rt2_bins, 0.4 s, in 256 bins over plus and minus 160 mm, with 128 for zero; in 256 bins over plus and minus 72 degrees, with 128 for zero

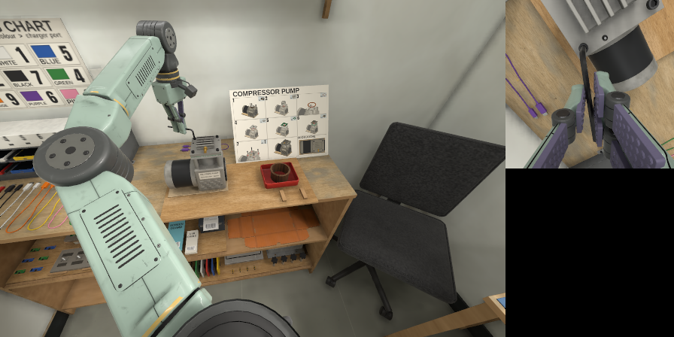R 837 105 226, -2 1 -100, -82 57 2, 8. Base. Head -11 42. Camera 237 -16 553, 73 -15 -67, -20 -98 0

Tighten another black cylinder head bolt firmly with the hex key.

0 123 129 128 127 127 154 255 128 128 128 128 128
